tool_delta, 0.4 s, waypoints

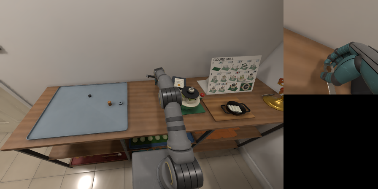R 127 601 698, -8 100 3, 36 0 93, 17, tips 13 25 104, 20 53 105, 4 55 105. Base. Head -6 47. Camera 662, 0 73 68, 100 0 0

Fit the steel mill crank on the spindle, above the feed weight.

R443435366501499484485t500520492i499492498m500488495 B500501500 E499500
